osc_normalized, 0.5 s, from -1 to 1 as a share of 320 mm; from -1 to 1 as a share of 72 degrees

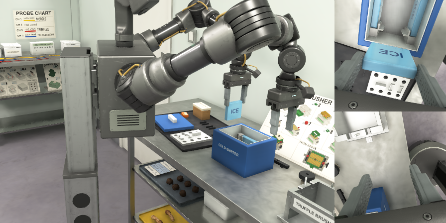R 482 -349 292, 0 0 -100, -93 -36 0, 56. L 502 63 246, 0 1 -100, -93 -36 0, 77. Base. Camera -44 -1225 666, 19 93 -32, 98 -19 3

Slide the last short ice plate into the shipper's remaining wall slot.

[0.000, 0.000, 0.000, 0.000, 0.000, 0.000, -0.03, -0.003, -0.033, -0.003, -0.003, 0.000, 0.007, -0.22, 0.000, 0.000, 0.000]
